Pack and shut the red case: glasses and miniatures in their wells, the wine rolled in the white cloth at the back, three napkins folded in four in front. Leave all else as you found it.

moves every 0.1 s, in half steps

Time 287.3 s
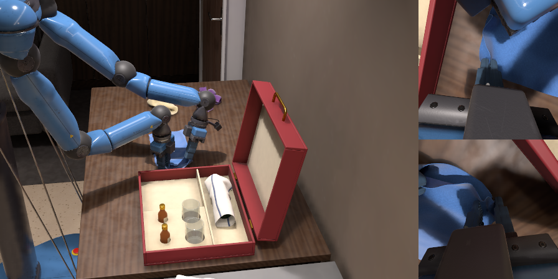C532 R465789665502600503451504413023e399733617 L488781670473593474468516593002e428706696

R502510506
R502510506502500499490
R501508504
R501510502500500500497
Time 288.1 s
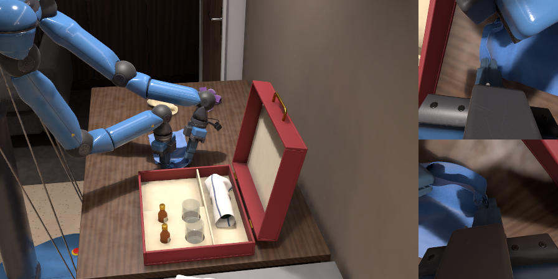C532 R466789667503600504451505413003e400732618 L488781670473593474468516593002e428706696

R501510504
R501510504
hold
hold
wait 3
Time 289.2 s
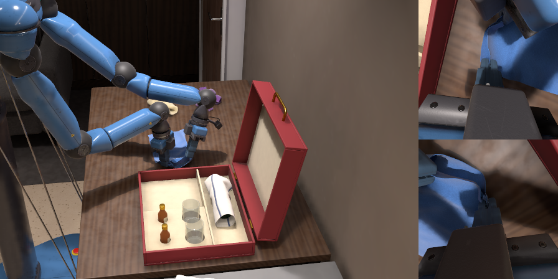C532 R466787668507600503456505410003e399733618 L489780671473593474468516593002e427707696

R494466502497480486500 L498482505
R493468503497480486500 L500484504
R493470503497480486500 L500486504
R494470502497480486500 L502484506
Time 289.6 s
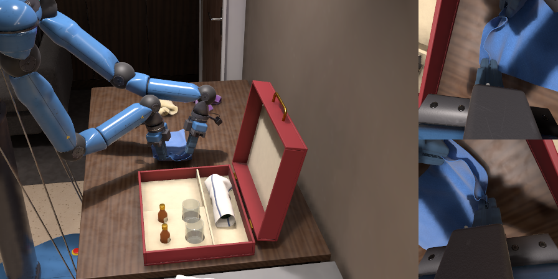C532 R464779668518598502473507404003e394734616 L488776672473593474468516593002e426708697

R495468504497480486500 L500484504
R495468504497482486500 L500484504
R494476502498486490500 L500488504
R496484501498490494500 L501490502
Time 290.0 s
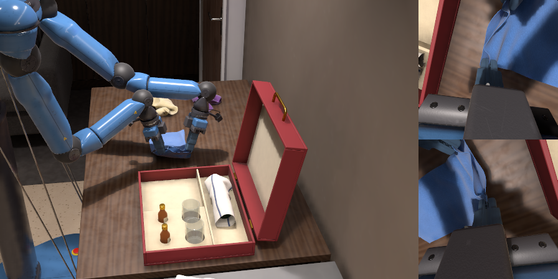C532 R463773669527596503486507401003e391736615 L489773673473593474468516593002e426708697

hold
R500498500499498498500
hold
R500498500
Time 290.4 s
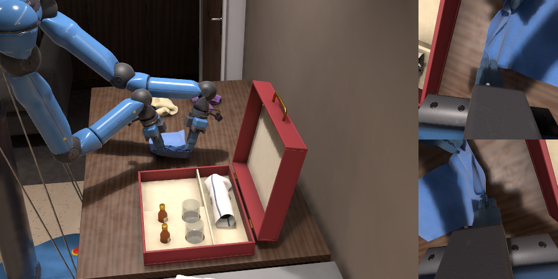C532 R463773669528596503488507401003e390736614 L489773673473593474468516593002e426708697

L500498500
R500492500e500492500 L500492500e502490499
R500478500e500478500 L500478500e502476499
R500464500e500464500 L500464500e502462499
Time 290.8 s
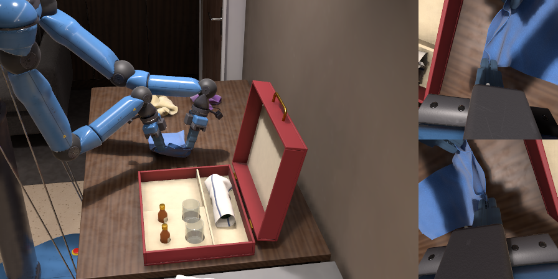C532 R464769669528596503488507401003e390733615 L489769673473593474468516593002e426706697

R500452500e501458502 L498452501e500458500
R498446501e503456501 L498446501e500458500
R498450501e501458502 L498450501e500458500
R500456500e500458500 L500456500e502456499
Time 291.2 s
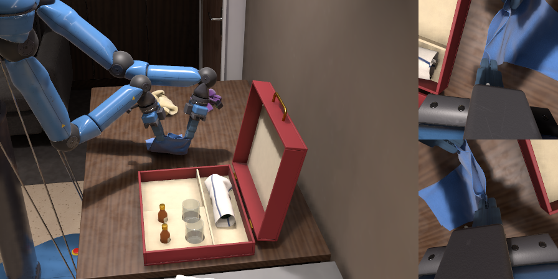C532 R463759669528596503488507401003e391724615 L489759673473593474468516593002e426697697

R500458500e500458500 L500458500e502456499
R500460500e500458500 L500458500e502456499
R499458498e500458500 L499458498e502458499
R499458498e500460500 L497458499e502458499
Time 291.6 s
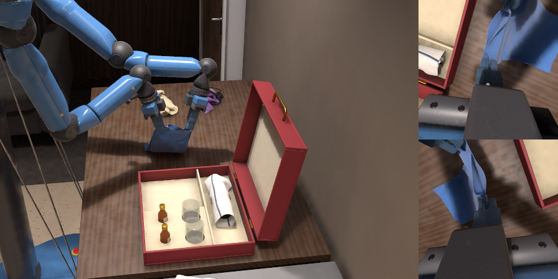C532 R464749669528596503488507401003e391714615 L489749673473593474468516593002e426687697

R498466501e499460498 L498466501e502456499
R498480501e497468499 L500480500e504464499
hold
hold
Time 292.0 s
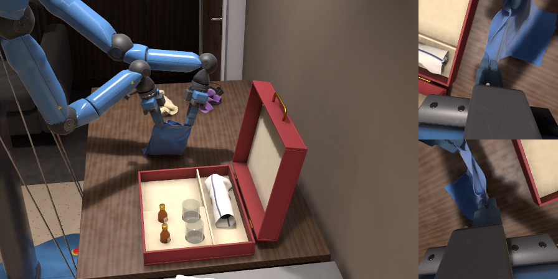C532 R463746669528596503488507401003e390708615 L489745673473593474468516593002e426680697

hold
hold
L498498501
hold
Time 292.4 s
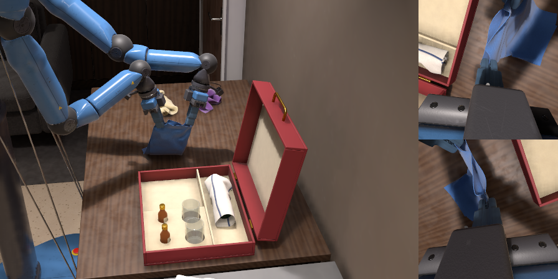C532 R463745669528596503488507401003e390708615 L489745673473593474468516593002e426681697

R500498500
hold
R500498500 L500498500
R499494498499494496500 L499494503501496497500
R499488496497486493500 L495488504502492495500
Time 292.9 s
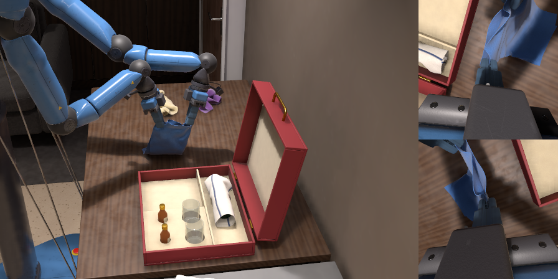C532 R464745669528596503488507401003e390708614 L489745673473593474468516593002e425682697

R498484494498478488500 L492484507503490492500
R497480493496472484500 L490480508503488492500
R497478493493472483500 L488478509503486492500
R499478492494472485500 L489478511505484490500
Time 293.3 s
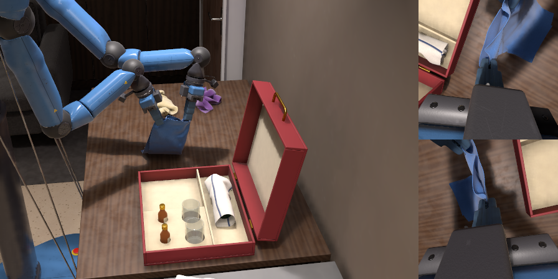C532 R463741668538592506509503400003e386710611 L487741675482595475459516590002e418689698

R500478494494472485500 L491480510505484490500
R500480494496472484500 L491480510503486492500
R500478494496472484500 L491480510503486492500
R499478492493472483500 L491480510505486490500
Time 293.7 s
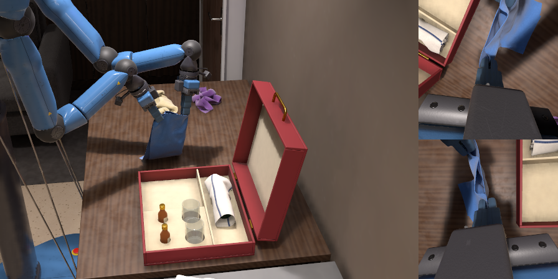C532 R463736666546588512530498405003e381711607 L485736678492597476450517585002e411694699

R498478494493472483500 L491480510505486490500
R496478495496472484500 L491478510503484490500
R498478494496472484500 L491478510503484490500
R498478494494472485500 L491480510505486492500
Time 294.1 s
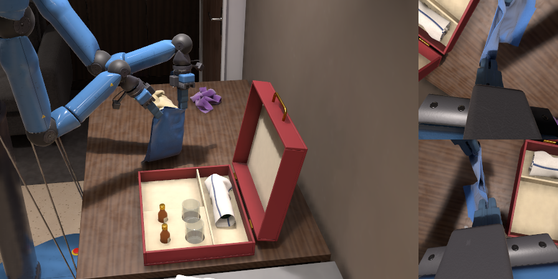C532 R463731665553582520549489414003e377711602 L483731680503598478442519579002e405698700

R497478493494472485500 L491478510505486492500
R498476490496472484500 L490476508503484490500
R497472486494472485500 L486472501498482490500
R495468481490472485500 L481468495494478490500
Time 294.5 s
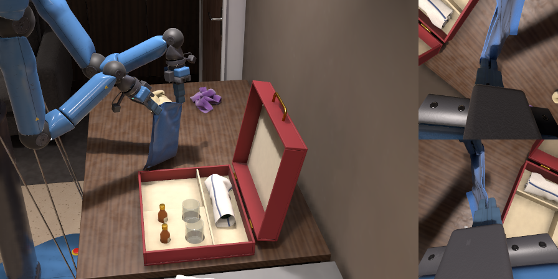C532 R462726663557577529565479427003e373711598 L480726681512597481434522572002e400701700

R494464474488472485500 L476464488491474488500
R495460470489472487500 L473462485489472487500
R496458467487472490500 L472460483487472488500
R498458467487474488500 L472458483487474488500
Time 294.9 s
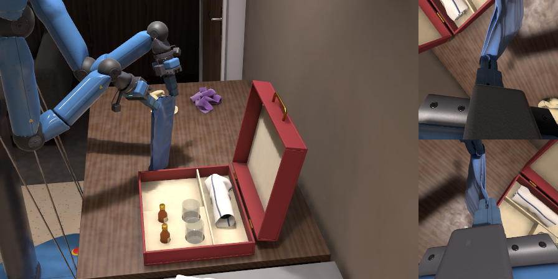C532 R461718656558574534576466445003e370711596 L475718678526594477424534555002e392705700

R498458467489474487500 L473458485489474489500
R496460467489472487500 L474462482487472490500
R494466464487474488500 L474466476487474490500
R496474457486478491500 L477472468489476489500
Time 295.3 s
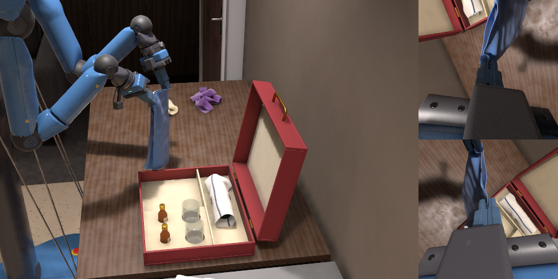C532 R460709649557572539582454465003e368711596 L469709674539589475418545535002e385707700

R497484448489482494500 L478484455491480493500
R497492441490486495500 L479494446492484497500
R497498437489488498500 L481498441494486496500
R499500436489488498500 L482500438494486496500
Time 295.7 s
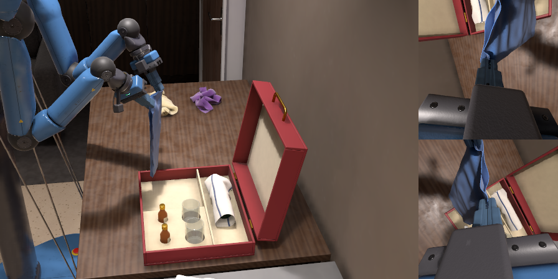C532 R460707636555573540583449480003e365711596 L464707663546586476416551521002e380708697

R499500436489488498500 L482500438492484497500
R497500437490488495500 L481500439492484497500
R497500437490486495500 L481500439492486497500
R496500435489488498500 L481500439492486497500
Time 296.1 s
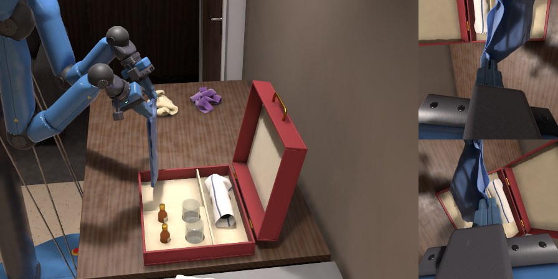C532 R459707624553575540583446491003e364711598 L461707651550583477416553509002e377709694

R496500435489488498500 L482500436492486497500
R497500437488488496500 L482500436492484497500
R499500436488488496500 L482500438492484497500
R498500441489488498500 L482500443492486497500
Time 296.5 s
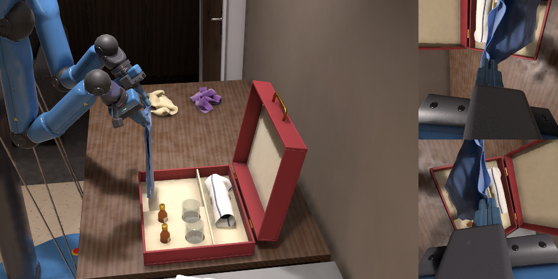C532 R458707608551577538582443505003e367711599 L456707635556580479417556495002e376708689

R499500453491490499500 L484500455494490496500
R498500468495494498500 L489498472497492497500
R498500484497498499500 L495498487
hold
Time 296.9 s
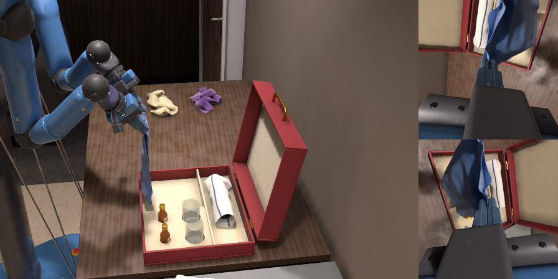C532 R458707600550578538581442512003e370711599 L454707628559578480419558488002e375708687

L501500502
hold
hold
hold
hold
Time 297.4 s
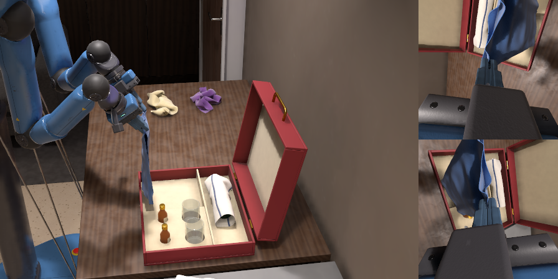C532 R458707601550578538581443512003e370711599 L454707628559578480419557488002e375708687

hold
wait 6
R500502500 L499500503
R502506499 L500500504
R503510501 L500502506
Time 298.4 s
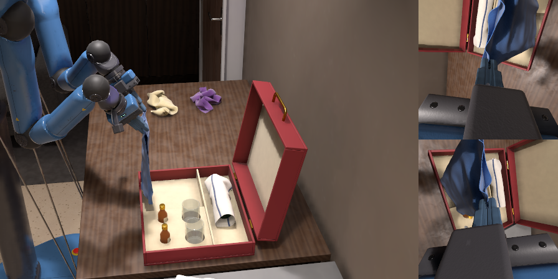C532 R458708601550578538581443512003e370711599 L454707628559578480419557488002e375708687

R500512500 L501504508
R500514500 L499504509
R502514499 L499502509
R502510499 L499502509
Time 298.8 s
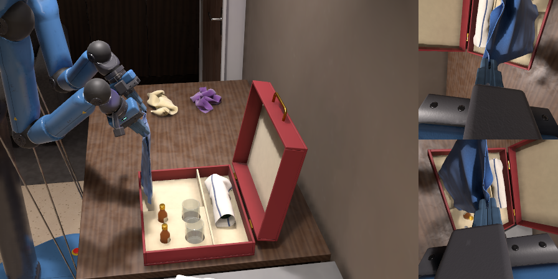C532 R459711601550578538581443512003e368711600 L454708629559578479419558488002e374708688

R499506498
L500502504
hold
hold
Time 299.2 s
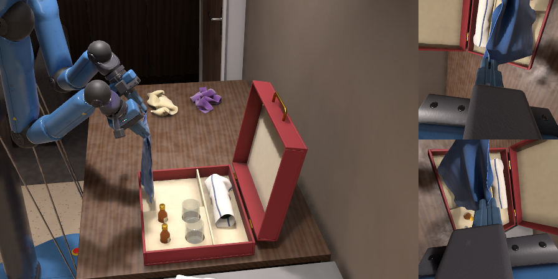C532 R458712601550578538581443512003e367711600 L454708630559578479419558488002e374709689

hold
hold
R501500497
hold
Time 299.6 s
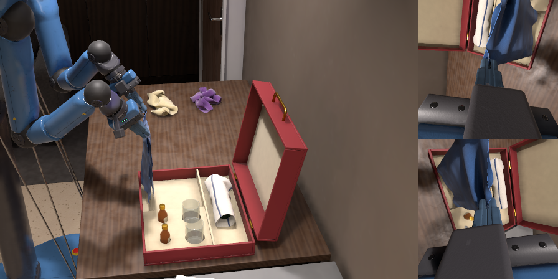C532 R458712601550578538581443512003e367711600 L454708630559578479419558488002e374709689

hold
hold
hold
hold
hold
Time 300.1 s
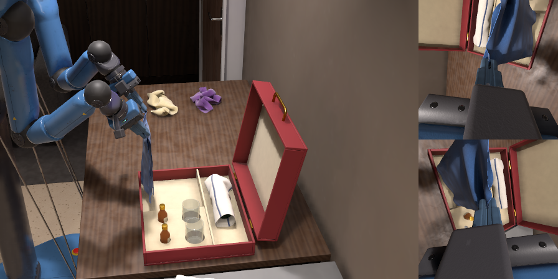C532 R459712601550578538581443512003e367711600 L454708630559578479419558488002e374709689

R502508499498500501500 L500512504501500502500
R503522501499500503500 L502524506
R506534504 L505534509500498504500
R508540505498502505500 L509542512500498506500
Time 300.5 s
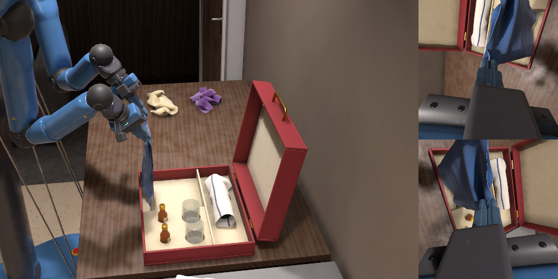C532 R459716602549579538582444512003e365711600 L455713631557579479418556488002e373709690

R513542506497500508500 L513544510500500506500
R519542504498500507500 L516542509499500509500
R523540504499500509500 L523540508500498511500
R529536502497500510500 L526540507500498511500
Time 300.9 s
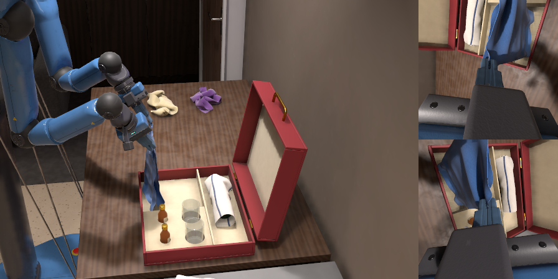C532 R463726603544582537585449513003e367711599 L458722632552583479415551487002e374709691

R530534501495500510500 L530538506498500511500
R530534501496502512500 L531536507498500511500
R531532503498502511500 L531534507500500511500
R533532502498500511500 L531532507500500511500
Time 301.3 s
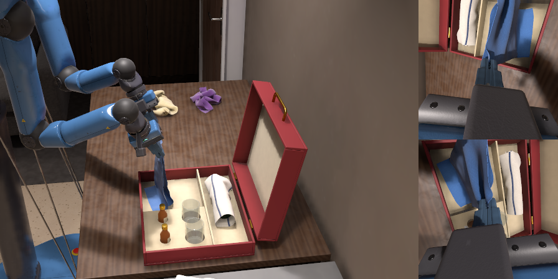C532 R469732604537586536589456513003e375711597 L464729633546586477411544487002e378708690

R533530502498500511500 L531532507499498513500
R533530502498500511500 L533534507499498513500
R533532502496500512500 L533532507500500511500
R533530502496500512500 L533532507500500511500
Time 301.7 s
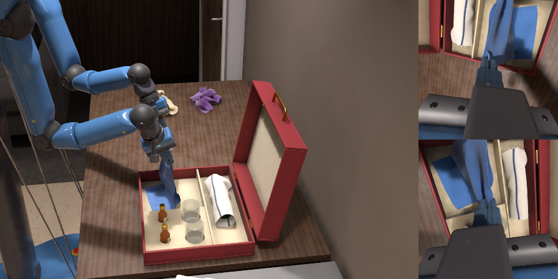C532 R477741605528589535593465514003e385711596 L472737634537590476407535486002e385706688

R533528502498502511500 L533532507499500513500
R533530502497502510500 L531532507499500513500
R533530502497500510500 L531532507498498511500
R533528502498500511500 L533530507500498511500
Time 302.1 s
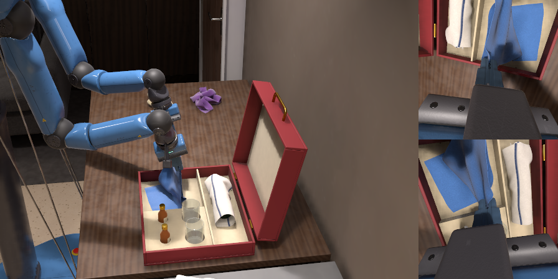C532 R483747606522592533595472514003e394709595 L479743635530592475405527486002e392703687

R533528502498500511500 L533530507500500511500
R533528502497500510500 L533530507500500511500
R526522501497500508500 L526524507499500509500
R517514500498500505500 L515516505500500506500
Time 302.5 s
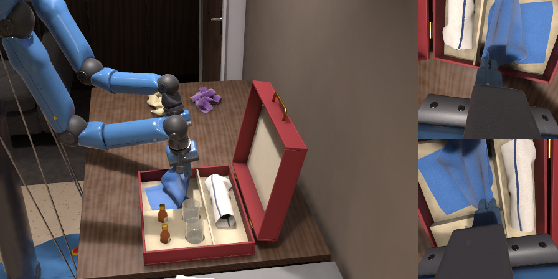C532 R490753607514594533597481515003e404706595 L486750636523594474403519486002e401698685

R509506501 L506508504
L501502502501500502500
hold
hold
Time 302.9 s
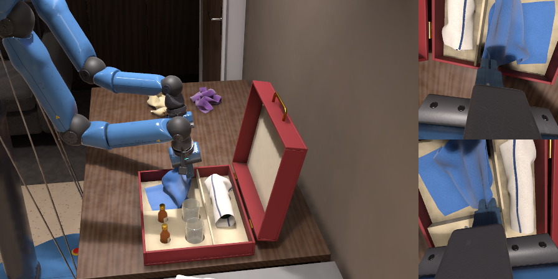C532 R492755607512594532597482515003e405705595 L487751636521594474403517486002e402697685

R501498497 L499500503
R506498498 L503500501
R512498498 L510500503
R519498499 L519500504
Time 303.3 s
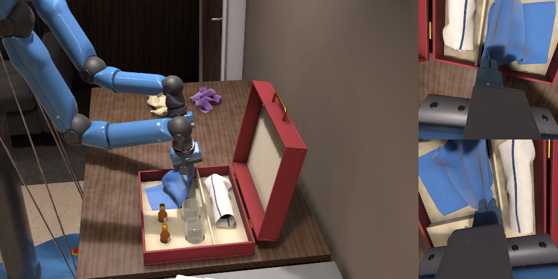C532 R493755607512594532597482515003e406705595 L489751636521594474403517486002e403697685

R528498500 L527500503
R532498498 L533498502
R533496498 L534498504
R534496500 L534498504
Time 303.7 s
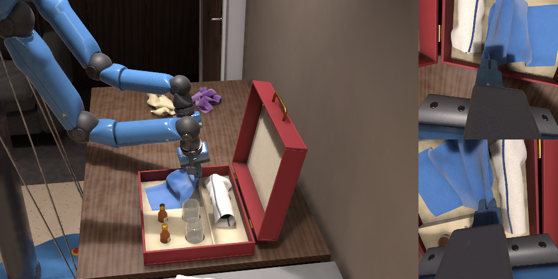C532 R499754607512594532597482515003e412702595 L495751637520594474403517486002e409692683

R532498500 L534498504
R530496499498502501500 L529498504
R523496498 L523498504
R514498499500500500500 L514498503
